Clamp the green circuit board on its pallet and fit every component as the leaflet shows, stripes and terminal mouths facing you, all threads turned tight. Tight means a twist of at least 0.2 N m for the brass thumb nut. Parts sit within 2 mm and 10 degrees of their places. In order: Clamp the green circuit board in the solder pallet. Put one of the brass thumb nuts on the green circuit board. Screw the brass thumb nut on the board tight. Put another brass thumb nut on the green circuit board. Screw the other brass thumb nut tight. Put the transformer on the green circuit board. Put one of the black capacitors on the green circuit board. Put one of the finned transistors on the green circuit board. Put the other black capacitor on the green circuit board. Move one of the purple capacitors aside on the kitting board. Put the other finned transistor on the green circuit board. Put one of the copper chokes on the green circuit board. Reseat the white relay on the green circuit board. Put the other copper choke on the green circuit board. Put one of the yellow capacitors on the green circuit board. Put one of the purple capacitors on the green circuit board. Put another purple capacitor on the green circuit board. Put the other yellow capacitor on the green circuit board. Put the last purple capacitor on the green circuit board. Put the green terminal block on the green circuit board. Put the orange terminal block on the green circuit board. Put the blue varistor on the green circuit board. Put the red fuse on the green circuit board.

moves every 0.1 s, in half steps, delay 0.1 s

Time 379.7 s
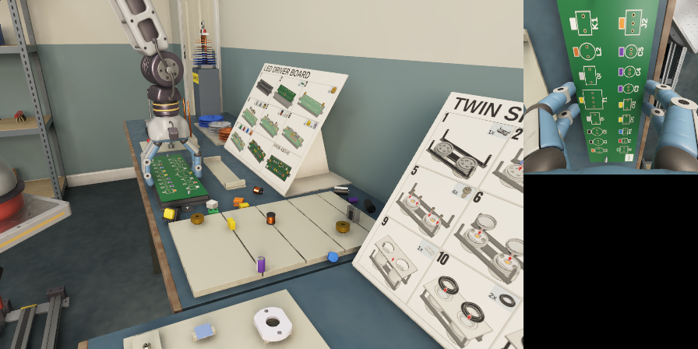C522 R448574448499600501409500459096t518443647i518556647m482555647r482443647e413427421

hold
R500502500t500504501i500493501m500493501r500508501
Rt500501500i500498500m500498500r500503500
Rt500499500i500501500m500501500r500499500
hold
Rt500499500i500501500m500501500r500499500
Rt500499500m500501500r500499500
Rt500497500i500503500m500503500r500497500
Rt500497500r500497500
Ri500503500m500503500r500498500
hold
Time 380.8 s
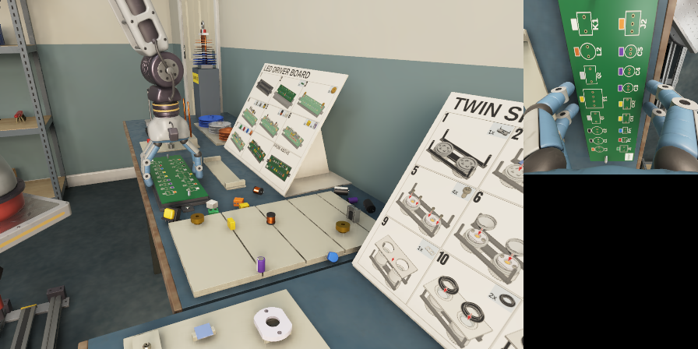C522 R448575448499600501409500459106t518439647i518560647m482560647r482439647e414428421

hold
R500494500
R500486500
R500474500
R500470500
R500480500
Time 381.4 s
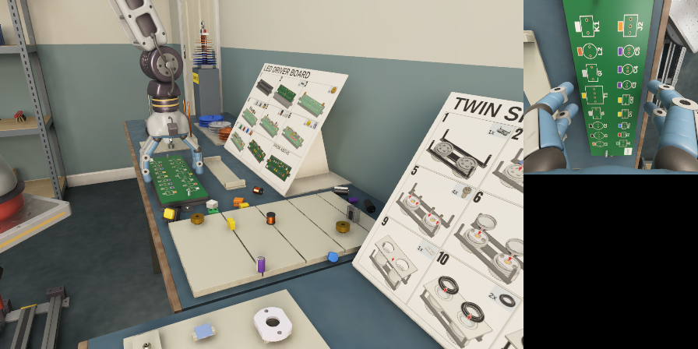C522 R448570448499600501409500459106t518439647i518561647m482560647r482439647e410425419

hold
hold
hold
R510494483500510500500t500504500i500497500m500497500r500504500
R521488463502524499500t500508500i500493500m500494500r500507500
R530486446502542499500t500510500i500490500m500491500r500510500
